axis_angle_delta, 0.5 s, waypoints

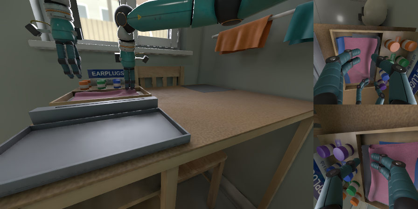R 680 -65 53, 37 2 -93, -93 -2 -37, 24, tips 0 -22 146, 12 20 146, -12 20 146. L 633 113 109, 13 0 -99, 99 2 13, 25, tips 0 22 145, 12 -20 146, -12 -20 147. Base. Head -19 19. Camera 178 -30 122, 90 -31 -32, -32 -95 0

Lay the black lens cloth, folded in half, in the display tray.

right position: -0.8 0.1 5.0; rotation: 0.03 1.00 -0.03 1.6; gripper: 2.4; thumb: 0.0 0.0 0.0; index: 0.0 0.0 0.0; middle: 0.0 0.1 0.0
left position: -1.1 -0.9 1.1; rotation: -0.12 0.99 0.01 1.1; gripper: 2.4; thumb: 0.0 0.0 0.0; index: 0.0 0.0 0.0; middle: 0.0 0.0 0.0
head: 0.1 0.0
